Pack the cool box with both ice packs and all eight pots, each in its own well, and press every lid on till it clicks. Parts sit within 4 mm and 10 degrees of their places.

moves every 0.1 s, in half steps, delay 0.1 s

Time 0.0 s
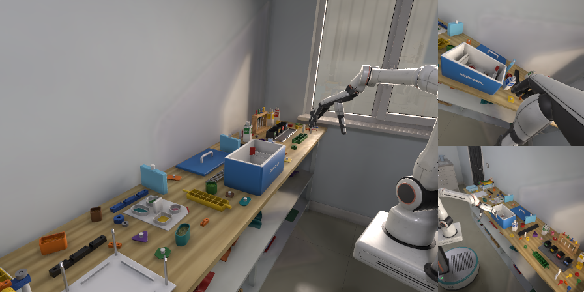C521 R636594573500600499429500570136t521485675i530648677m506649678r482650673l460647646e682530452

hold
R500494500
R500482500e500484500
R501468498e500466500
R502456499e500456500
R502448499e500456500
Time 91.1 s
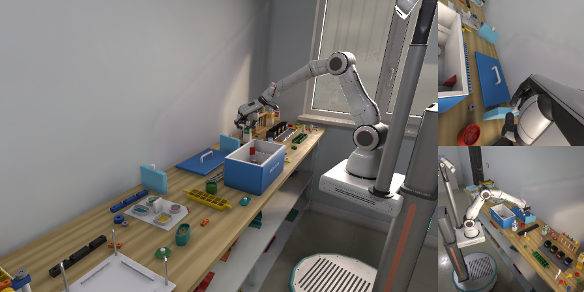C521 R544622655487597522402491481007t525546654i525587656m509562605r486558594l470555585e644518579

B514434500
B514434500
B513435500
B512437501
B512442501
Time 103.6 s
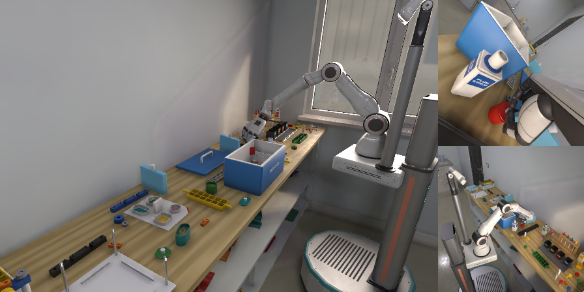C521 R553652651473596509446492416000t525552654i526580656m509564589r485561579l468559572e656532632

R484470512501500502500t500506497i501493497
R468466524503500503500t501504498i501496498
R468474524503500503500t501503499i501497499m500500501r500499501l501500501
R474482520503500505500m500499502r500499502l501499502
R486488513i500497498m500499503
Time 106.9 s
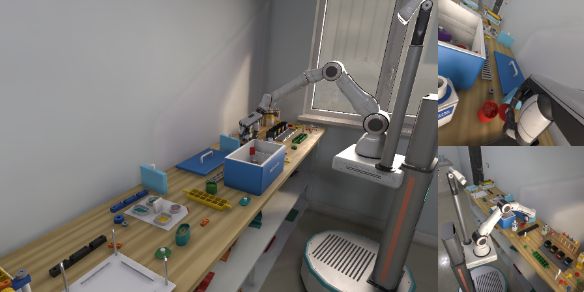C521 R550646661495600498408495462000t525552654i526580656m510564589r486561580l468560572e658531632

R518516459501502504500
R521522454
R519520464501502502500
R513520477t501507497i501494497
R507518490t501505498i501495498
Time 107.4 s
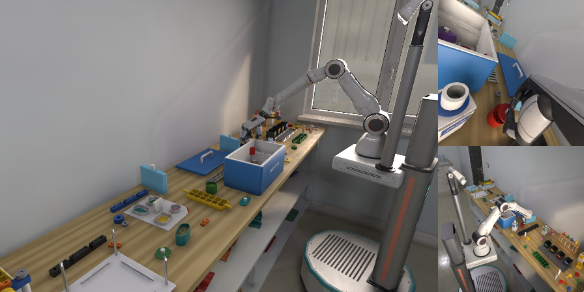C521 R553651652493600499407493464000t525552654i526580656m510564589r486561580l468560572e659527628

R504514499
R504512501
hold
R502504499t500506497i501495497
Rt500507497i501494497
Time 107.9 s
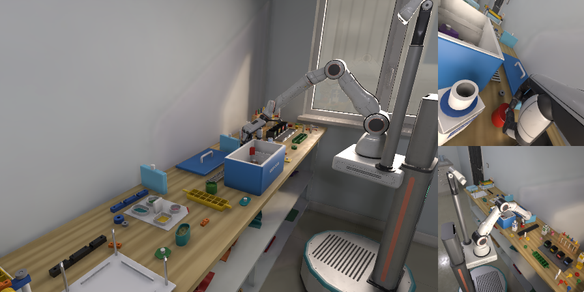C521 R553653652493600499407493464000t525551654i526580656m510564589r486561580l468560572e658528629

Rt500508496i501493496
R504506499t501511496i502490495m500500501
R504516499t502515493i503486492
R504526499502500501500t502516493i503485492
R503534497509500505500
R504536495519500507500
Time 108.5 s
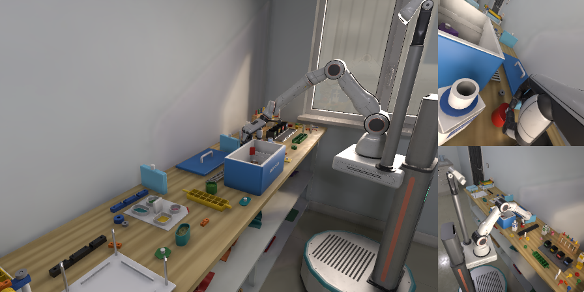C521 R553654652491600500407492464000t525551653i526579655m509564589r486561580l468560572e658528629

R504536493525500507500
R506534493525500507500
R505534495517500505500
hold
hold
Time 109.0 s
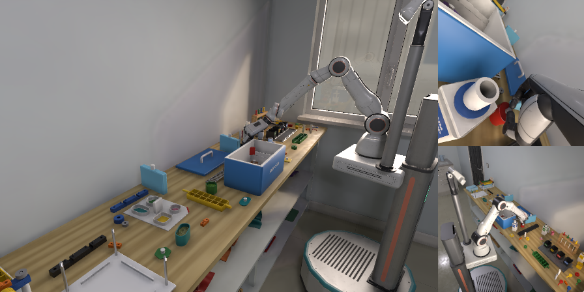C521 R553654652484597518407491463000t524551653i526579654m510564589r486561580l468560572e661524624

R505534497
R505532497
R505514497502498499500
R505496497504498499500
R505482497
R503474497
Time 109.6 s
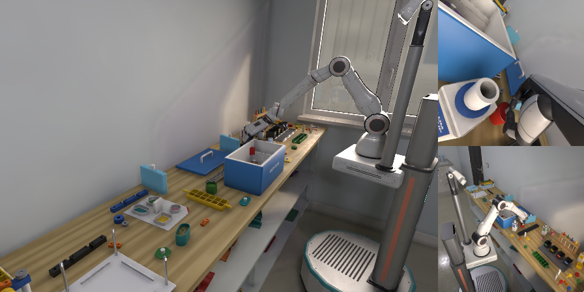C521 R553654652485597518408493462000t524552654i526580656m510564589r486561580l468560572e661524623

R502478501t501512494i502489494m500500499
R504490501502500501500t501508496i502493496r500501499l501500499
Rt501507496l501500500
Ri501494497
hold
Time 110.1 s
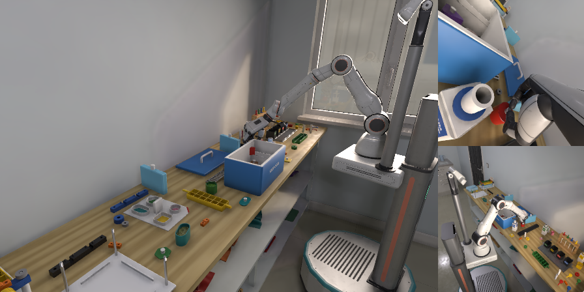C521 R553650652485597520408493462000t525552655i527579656m510564589r486562579l469560572e663522622

hold
hold
R502470499
R502438499500496500500t500506497i501495497r499500500
R504402499502488501500
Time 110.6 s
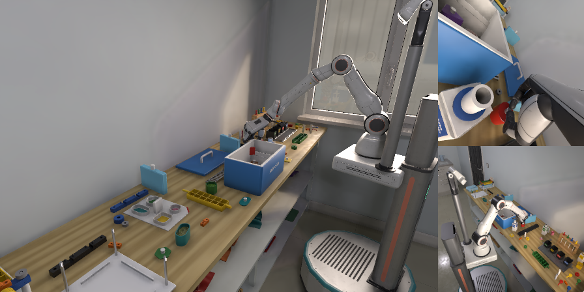C521 R553646652484597520408493462000t525552655i526579656m510564589r486562579l469560572e666520621

R506384500504478501500t500507497i501494497
R504372493504470501500i501493497
R502376480504466499500t501508496i501493496
R495392451504462499500i501492496
R489416420504460499500t501509496
